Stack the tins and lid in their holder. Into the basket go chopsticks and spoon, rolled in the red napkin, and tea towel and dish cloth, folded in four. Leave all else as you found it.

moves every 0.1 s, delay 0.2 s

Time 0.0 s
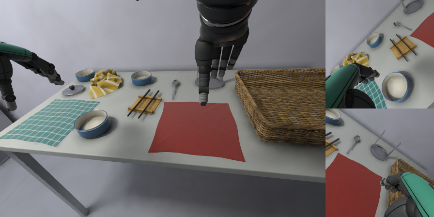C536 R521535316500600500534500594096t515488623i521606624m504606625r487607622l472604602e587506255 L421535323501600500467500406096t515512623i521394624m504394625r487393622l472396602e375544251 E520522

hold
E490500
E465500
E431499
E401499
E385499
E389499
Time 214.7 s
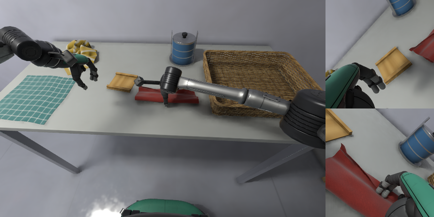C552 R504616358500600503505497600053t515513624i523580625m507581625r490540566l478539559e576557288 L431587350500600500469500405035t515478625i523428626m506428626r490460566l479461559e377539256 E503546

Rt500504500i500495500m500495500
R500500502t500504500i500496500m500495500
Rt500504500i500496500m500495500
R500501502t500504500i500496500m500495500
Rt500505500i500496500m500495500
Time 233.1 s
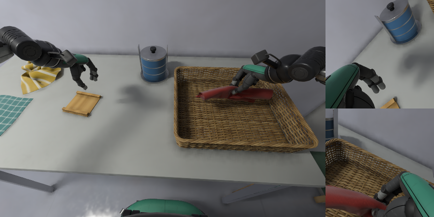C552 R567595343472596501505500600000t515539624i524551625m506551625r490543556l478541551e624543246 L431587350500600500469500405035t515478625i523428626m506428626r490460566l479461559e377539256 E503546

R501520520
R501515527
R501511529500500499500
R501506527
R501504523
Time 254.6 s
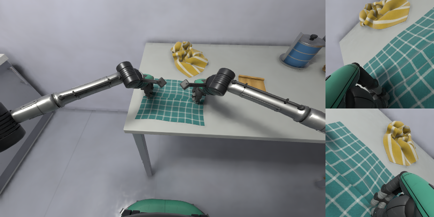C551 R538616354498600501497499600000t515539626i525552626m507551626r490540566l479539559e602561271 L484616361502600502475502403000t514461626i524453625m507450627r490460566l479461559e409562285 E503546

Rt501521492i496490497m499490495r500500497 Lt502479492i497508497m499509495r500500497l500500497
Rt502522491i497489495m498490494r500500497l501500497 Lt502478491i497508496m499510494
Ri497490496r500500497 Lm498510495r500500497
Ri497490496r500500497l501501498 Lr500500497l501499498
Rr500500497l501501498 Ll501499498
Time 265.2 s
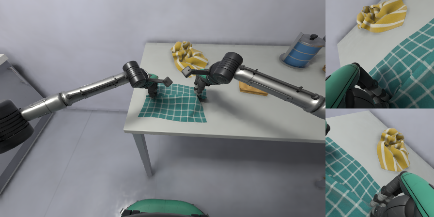C551 R537604354498600501498499600000t515541625i524551626m506549626r490543556l478542551e603556272 L489616361502600502475502403000t514467625i523454624m505453626r490457556l478458551e412563287 E503546

R500498501501499499500 L497492499500499500500
R500496501501498499500 L496483499
R500495500500498500500 L495477499500498500500e494489502
R501493500 L495473498
R501492501500498500500 L496472498500498500500
R500488501 L497472499
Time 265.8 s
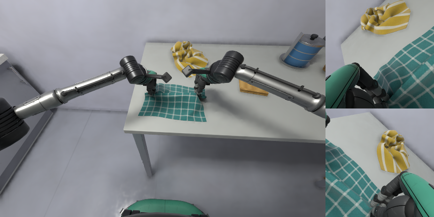C552 R538603354498600502495498600000t515541625i524551626m506549626r490543556l478542551e604556272 L488608361502600502477502403000t514467625i523454624m505453626r490457556l478458551e410559287 E503546

R500483501501499500500 L498472499500499500500
R500479500 L498472498501499500500
R501476500501499500500 L498472498
R501474501501499500500 L498472498501500500500
R500473501 L498473498501500500500
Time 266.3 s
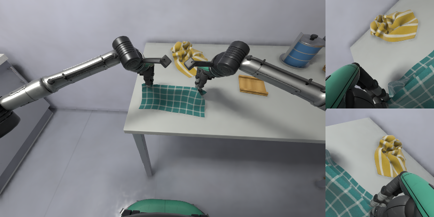C552 R538594355498600503493497600000t515541625i524551626m506549626r490543556l478542551e605553273 L486594360503600503479503402000t514467625i523454624m505453626r490457556l478458551e408554288 E503546

R500474501501500500500 L498476499501499500500e497488503
R501477500 L498480499
R501482500 L498484499
R501487501501499500500e501492502 L499488500
R501494501 L499495500
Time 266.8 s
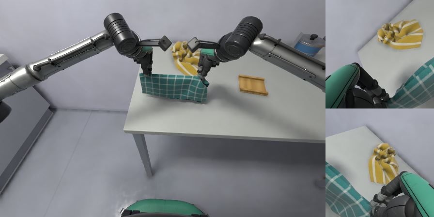C552 R538581355497600505493495600000t515541625i524551626m506549626r490543556l478542551e605549274 L486581359503600505480505402000t514466625i523453624m505453626r490457556l478458551e407549289 E503546

L499499500
R501500500
hold
hold
hold
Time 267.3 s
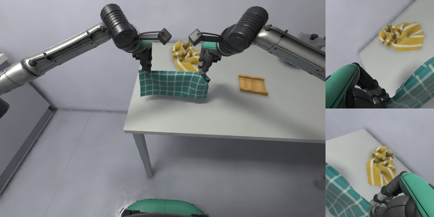C552 R537578355497600505492494599000t515541625i524551626m506549626r490543556l478542551e605547274 L486578359503600504480505402000t514466625i523453624m505453626r490457556l478458551e407549289 E503546

hold
hold
hold
hold
hold
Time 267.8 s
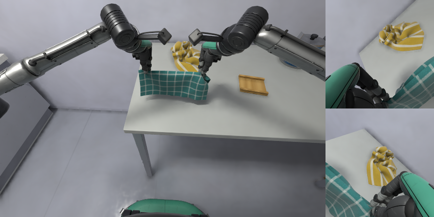C552 R537578355497600505492494600000t515541625i524551626m506549626r490543556l478542551e605547274 L486578359503600504480505402000t514466625i523453624m505453626r490457556l478458551e407549289 E503546

hold
hold
hold
hold
hold
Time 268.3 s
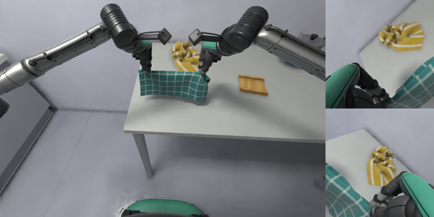C552 R537578355497600505492494599000t515541625i524551626m506549626r490543556l478542551e605547274 L486578359503600504480505402000t514466625i523453624m505453626r490457556l478458551e407549289 E503546

hold
hold
hold
hold
hold
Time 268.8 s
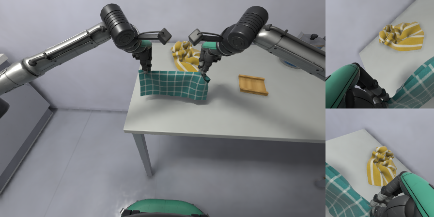C552 R537578355497600505492494599000t515541625i524551626m506549626r490543556l478542551e605547274 L486578359503600504480505402000t514466625i523453624m505453626r490457556l478458551e407549289 E503546

hold
hold
hold
hold
hold
hold
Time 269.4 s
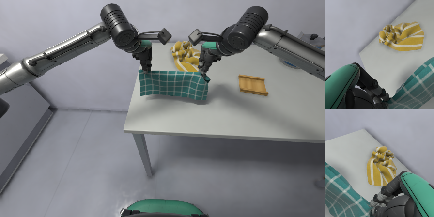C552 R537578355497600505492494600000t515541625i524551626m506549626r490543556l478542551e605547274 L486578359503600504480505402000t514466625i523453624m505453626r490457556l478458551e407549289 E503546

hold
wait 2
R501506499 L499505500501500500500
R501512499501500500500 L499511499502500500500
R502517500502500500500 L499518498503500500500
R502520499503501500500 L498521497503500500500
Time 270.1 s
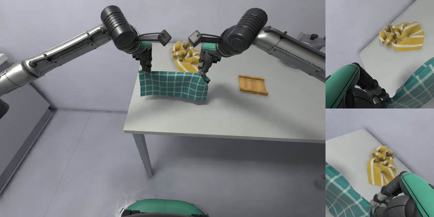C552 R537581355497600506492494599000t515541625i524551626m506549626r490543556l478542551e606548274 L486580359503600506480506402000t514466625i523453624m505453626r490457556l478458551e406550289 E503546

R502521492505501500500 L498520492505500499500
R501520485507500500500 L497519486506500499500
R500518480508500500500 L497518480507500499500
R500517478508500500500 L497518478508500499500
R500518478507500501500 L498518478508500498500
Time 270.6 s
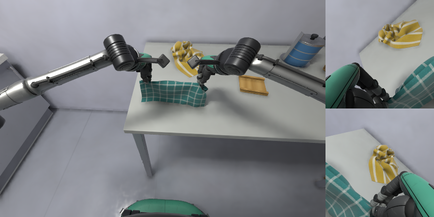C552 R537590350497599516492484598000t515541625i524551626m506549626r490543556l478542551e609553267 L485590353505599515481516403000t515466625i523453625m505453626r490457556l478458551e402555283 E503546

R500518479507500501500 L498518479507500498500
R500518479507500500500 L498518479507501499500
R500518479508500500500 L498518480508501499500e490507485
R500519479508500501500 L498519479508500499500e491507485
R500519480507500501500 L497519479507500499500
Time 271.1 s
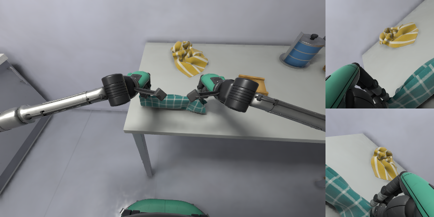C552 R537599340496595529492470595000t515541625i524551626m506549626r490543556l478542551e614557258 L484599343508595529481530407000t515466625i523453625m505453626r490457556l478458551e395560275 E503546

R500518479507500501500 L498518479507500499500
R500517479508500500500e505505485 L498518479507500499500
R500515481507500500500 L498515481507500499500
R500512484506500501500 L498513483506501499500
R500510487504500501500 L499510487505501499500
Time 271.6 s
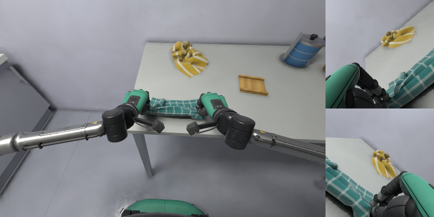C552 R536608330495591542493458590000t515541625i524551626m506549626r490543556l478542551e616561250 L484607333510591541482542411000t515466625i523453625m505453626r490457556l478458551e392565267 E503546

R500507490503500500500 L499507491503500499500
R500504495 L499504495
hold
hold
hold
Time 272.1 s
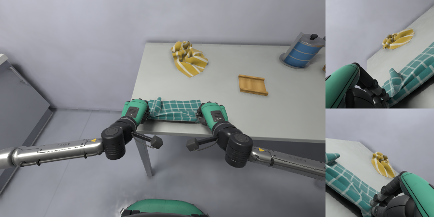C552 R536611326494588547493453588000t515541625i524551626m506549626r490543556l478542551e617562247 L483610329511588546483547413000t515466625i523453625m505453626r490457556l478458551e391567264 E503546

R501502497 L499502497
R501504494 L499504495
R501506492 L498506492
R502506491 L498507490
R502506492 L498506492
R501504494 L498504495
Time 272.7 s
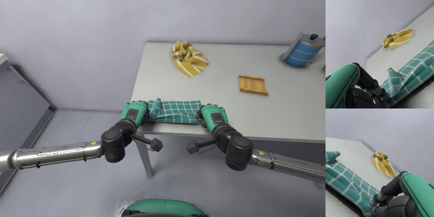C552 R536612324494588546493453588000t515541625i524551626m506549626r490543556l478542551e617563245 L483612327511588546483547413000t515466625i523453625m505453626r490457556l478458551e391567262 E503546

hold
L498502499
R502501499
hold
Rt502520492m499492495 L498501499m500508495
R501500497t501510496i499498499m500500498r500499502l500499501 L498500497499500501500t501488496i500499500m501499498r500501502l500501501
R501498494498500499500t500490499i501514501m501515500r500499504l501499503 L498498494498500501500t500505499i502483502m502482500r500502506l501501503
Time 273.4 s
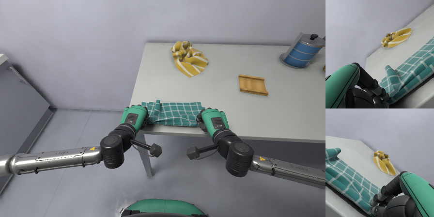C552 R536613322494588546493453588000t515541625i524551626m506549626r490543556l478542551e617563245 L483613325512588546483547413000t515466625i523453625m505453626r490457556l478458551e390568261 E503546

R501497493497500499500t500478500i501520500m500526500r500497507l501497506 L499497494498500501500t500517500i502476501m502469502l501503506
R500496494497500500500t499473500i499524499m500523500r500498507l501498507 L500497494497500501500t500522500i500475499m501475500l501502507
R499496496497500500500t500482500m500515500r500499505 L500497496497500501500t500515500i499484499m500485499r500500502
R500496498497500500500i499508499 L500496498497500501500i499491500m500496499r500500502
R500496499497500500500t500499500m500502500r500500502l500500501 L500496499497500501500t500501500r500500502
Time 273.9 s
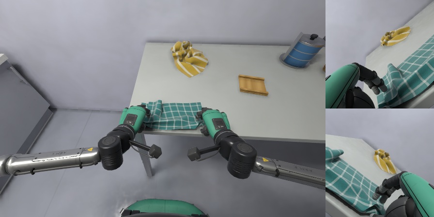C552 R536612319495590543493457590040t515519625i524574626m506574625r490540564l479539558e618561244 L482612323510590542482543412040t515481624i525428626m507425626r490459562l479461558e390567261 E503546

R500496499497500500500 L500496499497500500500i500498500r500500502
R500496499497500499500 L500496499498500500500r500500502
R500496499 L500495499498500501500r500500502
R499496499498500500500 L501495499497500501500
R500496499497500500500 L501496499497501500500
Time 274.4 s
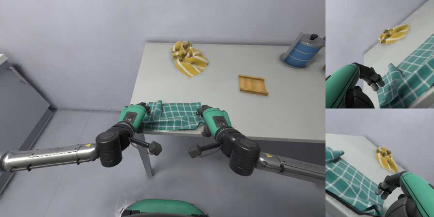C552 R536610319495592538493461592047t515516625i524578625m506578625r490540566l479539559e618560245 L482610322509592538482539410047t515484624i524422626m507422626r490460565l479461559e390566262 E503546

R500496499497500500500 L500496499497500500500e499494504
R500496499497500500500 L499496500
R500497500 L500497500499500501500
hold
hold
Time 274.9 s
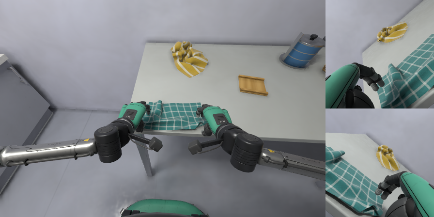C552 R536609318495594534493466594047t515516625i524578625m506578625r490540566l479539559e619559246 L482608321509594534482535408047t515484624i524422626m507422626r490460566l479461559e390564264 E503546

hold
R501494503498499499500 L498495503497500500500
R503489507495499499500 L497490507495501501500
R506484512492499498500 L496484513492501503500
R508481515490498498500 L495481517490501503500
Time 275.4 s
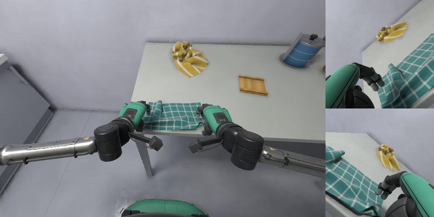C551 R536607319496595532492468594047t515516625i524578625m506578625r490540566l479539559e619558247 L482607322508595531481532407047t515484624i524422626m507422626r490460566l479461559e389562265 E503546

R507480519489498498500 L495480521490502503500
R507482523490498498500 L496482524490502503500
R506484528490498498500e494490521 L496484528490502503500
R506486531490498498500 L497486531491502502500
R505488530492498499500 L498488530492502502500
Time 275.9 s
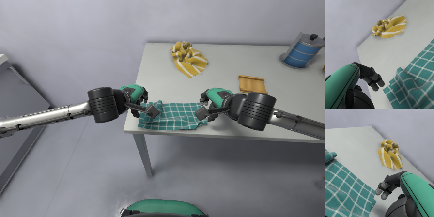C551 R540598328498599514488486598047t515516625i524578625m506578625r490540566l479539559e618552255 L480598332503599514476514404047t515484624i524422626m507422626r490460566l479461559e392556273 E503546

R504491526494498500500 L498491527493501502500
R504494520495499499500 L499493520495501501500
R503495514496500499500 L500495514497501500500
R501497507 L499498507
L500499502
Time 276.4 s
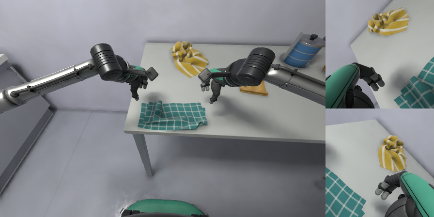C552 R543593341500600500485500599047t515516625i524578625m506578625r490540566l479539559e613551264 L478593345500600501473501404047t515484624i524422626m507422626r490460566l479461559e397554280 E503546

hold
hold
R498504501t500504500i500497500m500497500 L503504500t500497500i500503500m500503500e501498502
R496509502t500506500i500495500m500495500 L506509499500499500500t500495500i500505500m500506500
R494513502500501501500t500506500m500495500 L508513498i500505500
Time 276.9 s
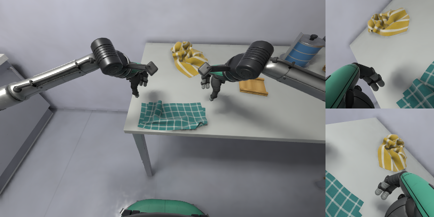C551 R543593343500600500485500599047t515516625i524578625m506578625r490540566l479539559e612551265 L479593346500600500473500404047t515484624i524422626m507422626r490460566l479461559e397554281 E503546

R492515502t500504500i500495500m500495500 L510517498499499500500t500496500i500505500m500504500
R492518503t500502499i500499500m500499500 L511518498500499500500t499500500i500501500m500501500
R492520503500501501500t500508498i499497499m500496499r500500498l500500499 L511519498500499499500t500495499i499503499m500503499r500500499
R493520502500502501500t500501500i500499500m500499500r500500499l501500500 L511520498500499499500t500499500i500501500m500501500r500500501
R493519502t500506499i500497500m500496499r500500499l500500499 L510520498t500497500i500503500m500502500r501500500
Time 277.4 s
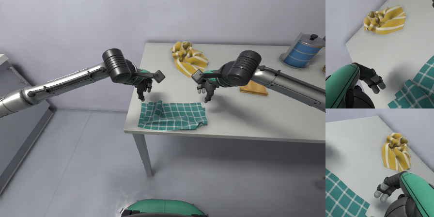C552 R539601344499600500486500599034t515523624i524572625m506571625r490540566l479539559e609555266 L484601346501600500475500403036t515479624i524428626m506429626r490460566l479461559e401558282 E503546

R495520501t500497501i500500501m500501501r500500501l500500501 L507520499500499500500t501492499i500505499m500504499r500500498l500500498
R496521501e496505502 L504520499t500500501i500499500m500499500r500501500l500500501
R498519500500501500500 L503518499r500500501l500500501
R499516500 L502515499t499504501i500497501
R499512500i500499500 L501511500
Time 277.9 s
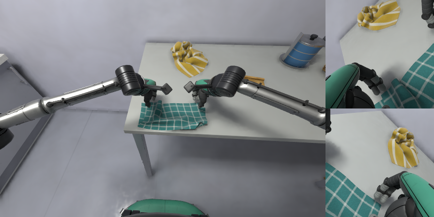C552 R536612345499600499488500599031t515525624i523571626m506570626r490540566l478539560e606559267 L487612345501600499476499403028t515474624i524431625m506431625r490460565l478461559e405563282 E503546

R499509499 L501508500
L500504500
hold
R500502500
hold
